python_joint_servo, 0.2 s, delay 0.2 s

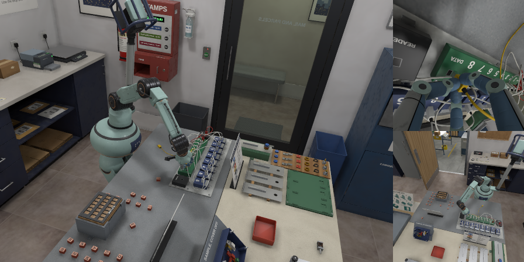R joints 33 47 78 28 69 -137, 507 -210 960, 1 46 -89, 0 89 46, 5, tips 0 -6 143, 12 3 145, -13 3 145. Torso joints 315. Base. Camera 877 -1496 2023, -21 82 -53, 95 29 8
arm.servo_j([0.568, 0.823, 1.354, 0.485, 1.206, -2.386])
arm.gripper.move(0.005)
arm.move_thumb(0.000, -0.006, 0.143)
arm.move_index(0.012, 0.003, 0.145)
arm.move_middle(-0.013, 0.003, 0.145)
torso.move(0.315)
base.move(0.000, 0.000, 0.000)

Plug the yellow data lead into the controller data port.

arm.servo_j([0.563, 0.841, 1.341, 0.482, 1.198, -2.382])
arm.gripper.move(0.012)
arm.move_thumb(0.000, 0.000, 0.139)
arm.move_index(-0.021, -0.005, 0.121)
arm.move_middle(0.020, -0.005, 0.121)
